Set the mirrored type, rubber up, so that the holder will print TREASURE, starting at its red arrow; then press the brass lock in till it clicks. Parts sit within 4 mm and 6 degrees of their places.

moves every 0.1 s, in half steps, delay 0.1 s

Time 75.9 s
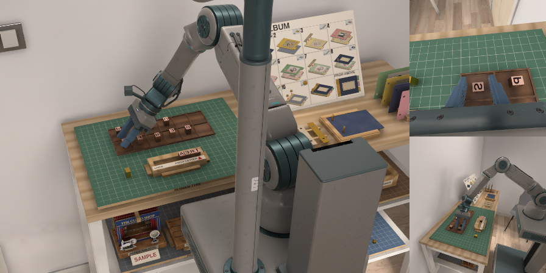C537 R435771603438575477466500594038e509660574

hold
R500500500500500500462
hold
hold
hold
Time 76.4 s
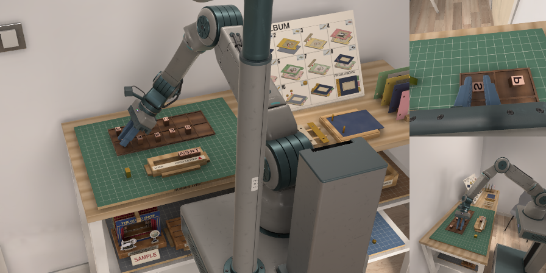C537 R435771603438575477466500594019e509660574

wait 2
R500480500
R504462499
R515454493
R530458483
R556464471
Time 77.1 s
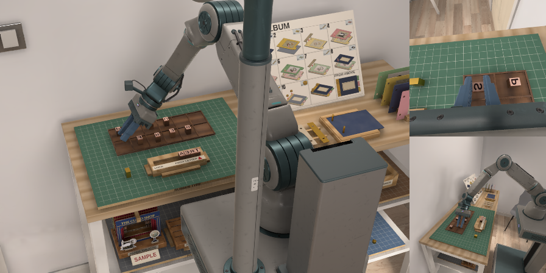C537 R436765602438575477466500594019e511655572

R577470459
R589480454
R592490452
R591498450
R589502452
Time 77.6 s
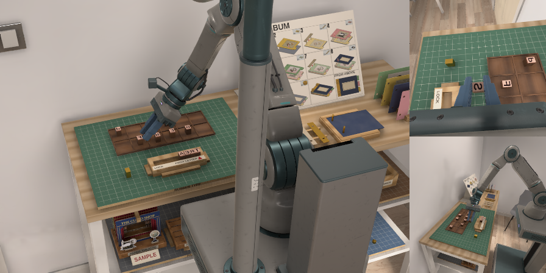C537 R456758592437575478466500594019e525642566

R576508460
R557514469
R536516481
R520516489
R507510497
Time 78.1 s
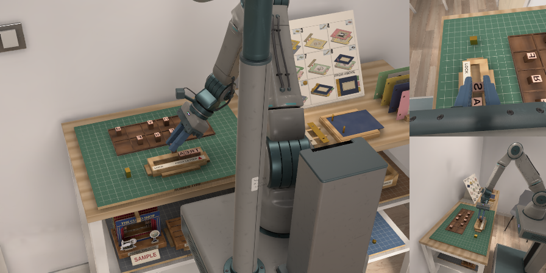C537 R475761582437575477466500594019e535638565

hold
R500500500
hold
R500502500
R500512500
R500520500
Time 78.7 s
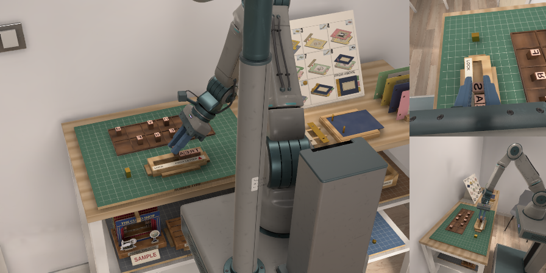C537 R475762581438575477466500594019e536638566

R500522500
R500518500
R501516502
R504514502e493508508
R504510502e494506505
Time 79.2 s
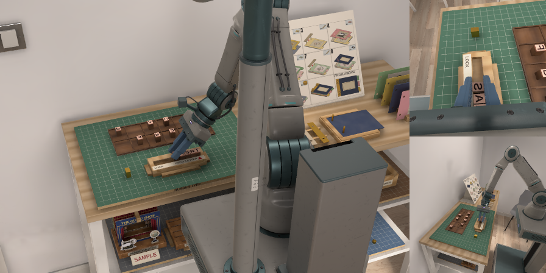C537 R475767581438575477466500594019e536643570

R503508500
hold
hold
hold
R500502500500500500519
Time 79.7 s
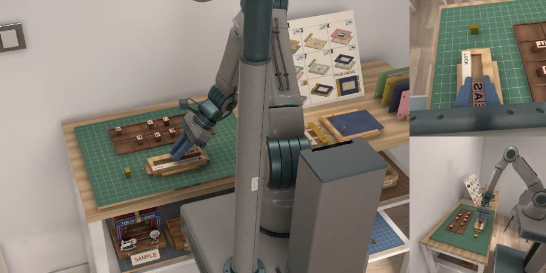C537 R476769582438575477466500594019e535644571

hold
hold
hold
R500488500
R500470500
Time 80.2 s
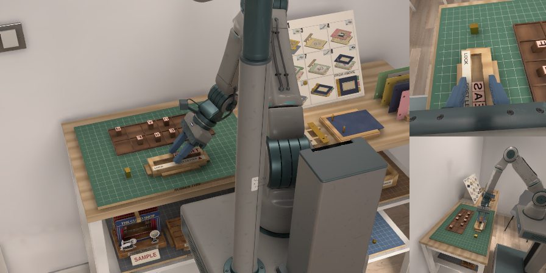C537 R476769582437575477466500594038e535644571

R499462508
R496464524
R492472547
R488478571
R485486587
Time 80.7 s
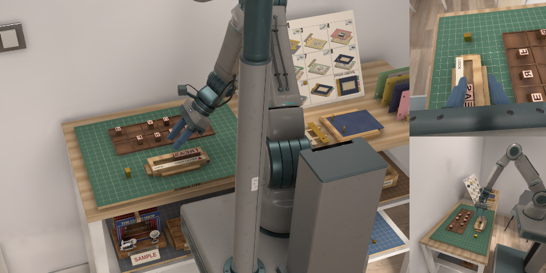C537 R475760589438575477466500594038e534639566

R483494591
R484500592
R483502593
R484506592
R483512591
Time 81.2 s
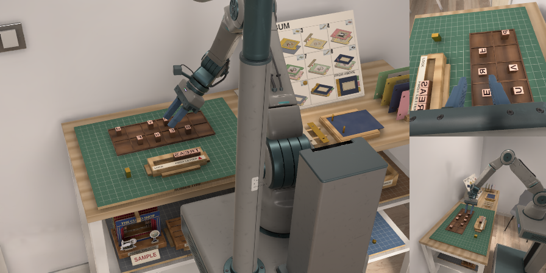C537 R470759614438575477465500594038e529648573

R485516581
R487520564
R492522545
R496520524
R498512510
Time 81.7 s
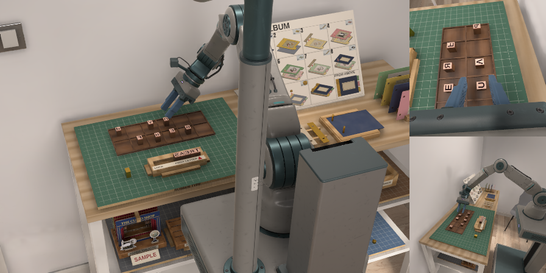C537 R467764632438575477466501594038e525662581

R500504503
hold
R500500500
hold
R500508500
R500520500
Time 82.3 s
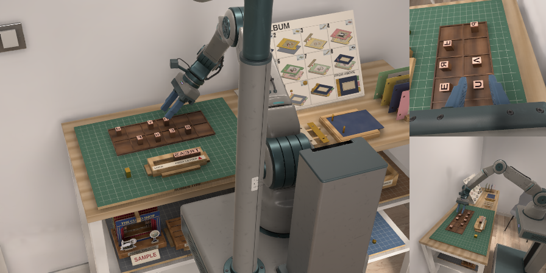C537 R467765633438575477466500594038e525664582

R501526502
R503524500
R502518499
R500508500
R500504500
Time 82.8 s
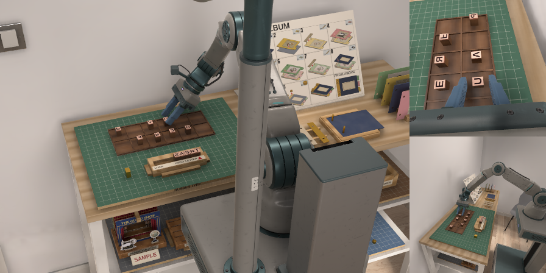C537 R467771632437575477466500594038e525668584

R500502500500502500462
hold
hold
hold
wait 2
R500480500
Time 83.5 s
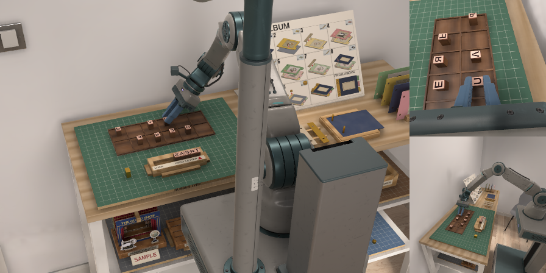C537 R467771633437575478467500594019e525668584

R502462499500494500500
R503460488502474499500
R504470473503450495500
R507476458510428484500
R511480443521414475500
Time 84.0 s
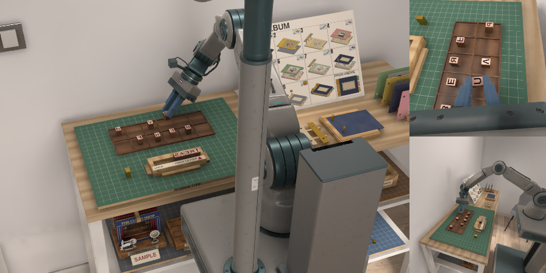C537 R468763629447577464443499582019e523666583

R512486439533408474500
R514490440542406476500
R511494443544406485500
R508494443539406492500
R505496442529408497500
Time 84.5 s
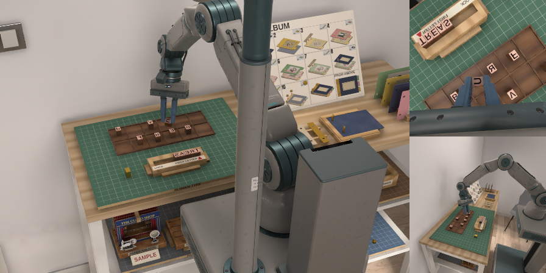C537 R471760613496596471400499510019e508654570

R502496442517408502500
R504496438499408498500
R506498434484408490500
R507500435476408476500
R511500437472408466500
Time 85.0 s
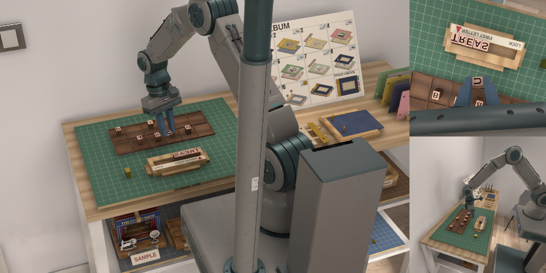C537 R472760596520596481429501429019e505644559

R511500440477408459500
R510502446485410456500
R507504458494412461500
R504508473499418470500
R503510488502438483500
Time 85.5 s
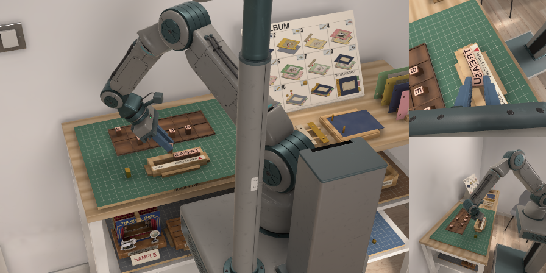C537 R475760582562578505508500400019e489648551

R501510494502458493500
R499506498502478499500
hold
hold
hold
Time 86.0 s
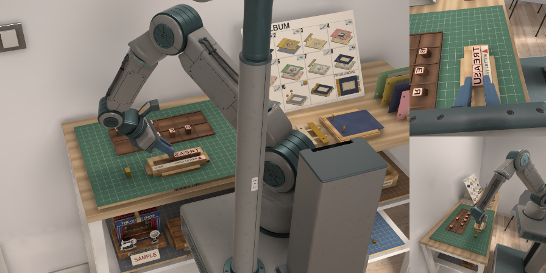C537 R474762581563574523534500406019e484648544

R502510499
R500520500
R501522502
R501518502
R503516500
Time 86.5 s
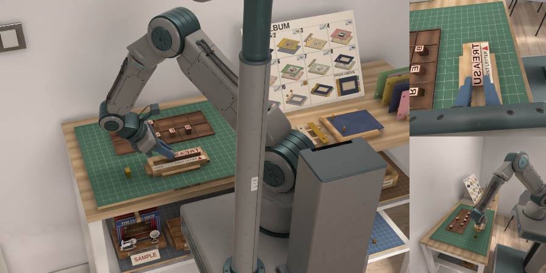C537 R475766581563574523534500406019e483650545

R503514500
R503512500
R503508500
hold
hold
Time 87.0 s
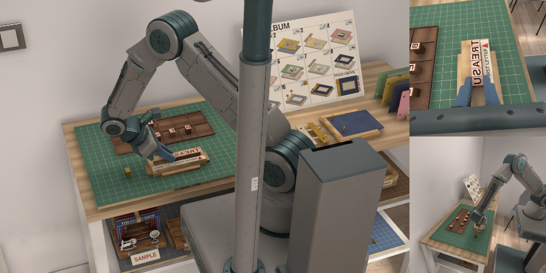C537 R475769581563574523534501406019e482652546

R501502502499500498519
hold
hold
hold
R500488500
R500470500
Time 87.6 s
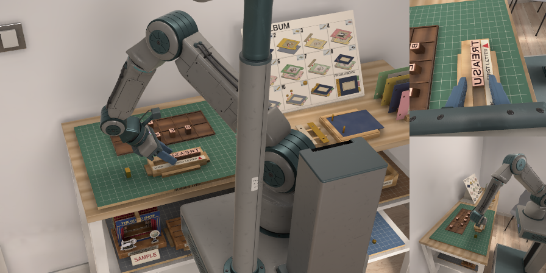C537 R475769581563574523534500406038e482652546

R498460507
R492460522500500503500
R482468548
R474478572
R469494589498500501500
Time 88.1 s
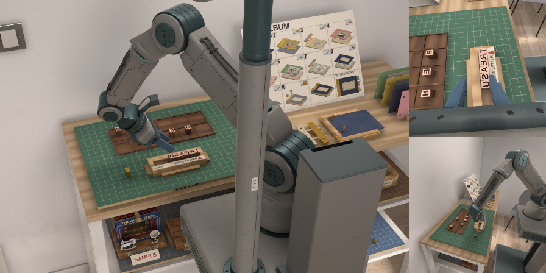C537 R473760587562575523534500406038e485648546

R465506594
R471514585
R477522567501500502500
R484526544
R492524522
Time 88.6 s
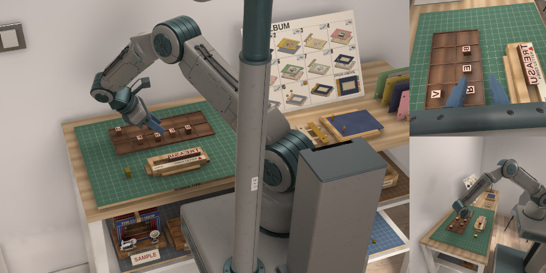C537 R465762609562576522533500406038e483661556

R496516508501498502500
hold
hold
R500500500
hold
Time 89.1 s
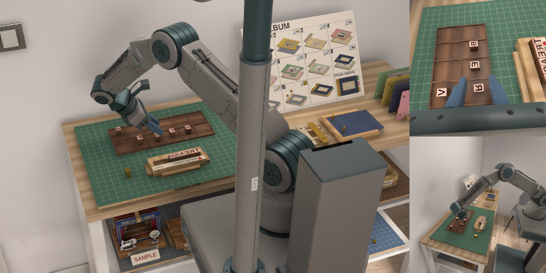C537 R464765612561576522534500406038e482665558

R500508500
R502520499
R502526499
R500524500
R501518502
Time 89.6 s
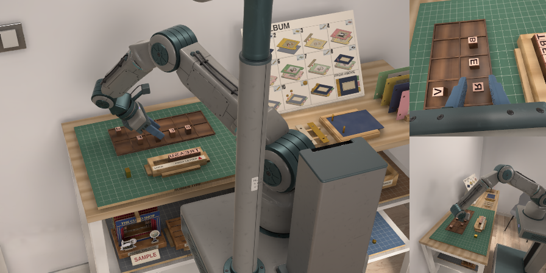C537 R464769612561576522534500406038e481667558

R501510502
hold
hold
R502500499498500501462
hold
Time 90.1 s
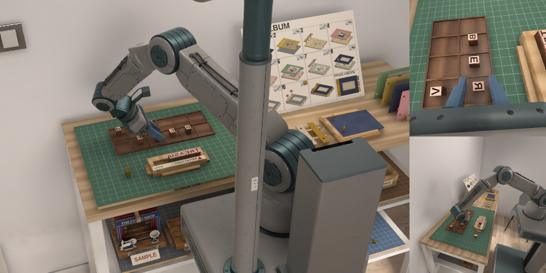C537 R464771612561576522534500406033e481669559

R500500500500500500500
hold
hold
hold
R500482500
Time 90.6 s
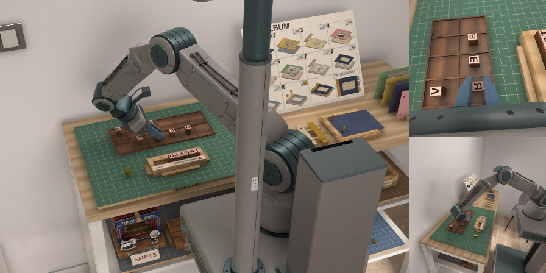C537 R464771612561576522534500406019e481669559

R502464499500504500500
R502462493500526503500
R503472485498550507500
R504480473498572517500
R504480463501586530500
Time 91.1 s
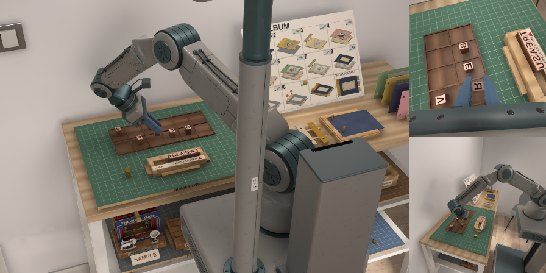C537 R465764610561579506509501400019e483667560

R504482461508592539500
R502486460517592543500
R502490460521592539500
R503492462525592531500
R508494465521594519500
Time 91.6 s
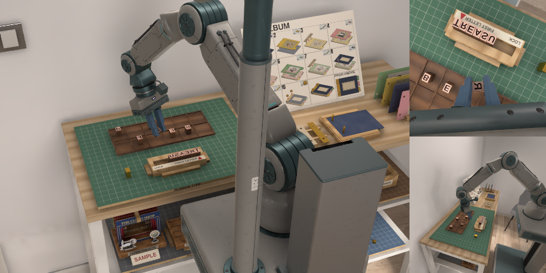C537 R465760599521596481430501429019e499651562

R510496464512594508500
R512496460497592500500
R512498457483590498500
R509500457468592502500
R506500457458592508500
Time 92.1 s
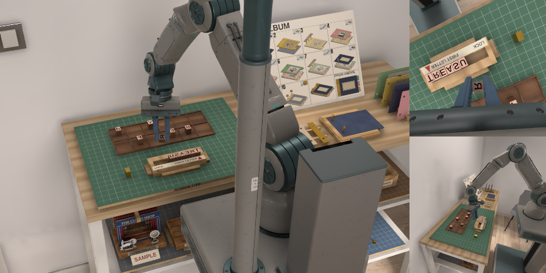C537 R468760588497596473400499509019e505639555

R503500456457590517500
R500502462462590523500
R499504473472588525500
R497508484482582522500
R498510494491564515500
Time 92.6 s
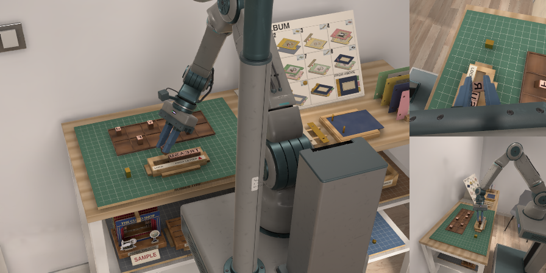C537 R468761579451580465442500581019e522639563

R498508501497542505500
R498504501498522501500
hold
hold
hold
